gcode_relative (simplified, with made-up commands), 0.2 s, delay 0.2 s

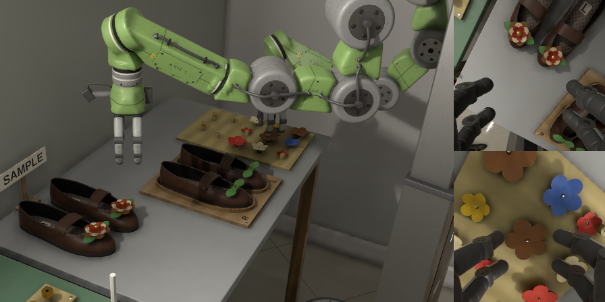R 416 -116 52, 0 0 -100, -74 67 0, 51, tips 18 -34 146, 18 33 146, -18 33 146, -18 -33 147. L 430 480 240, 0 0 -100, 67 -75 0, 77, tips 18 47 147, 18 -47 147, -18 -47 147, -18 47 147. Base. Camera -336 1298 883, 46 -73 -50, -82 -56 6

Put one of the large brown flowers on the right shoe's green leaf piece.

T1 G91 G1 X-0.6 Y0.4 Z-9.8 A0.2 B0.6 C0.0 S50.7
T2 G91 G1 X0.0 Y0.0 Z0.0 A0.0 B0.0 C0.0 S77.9
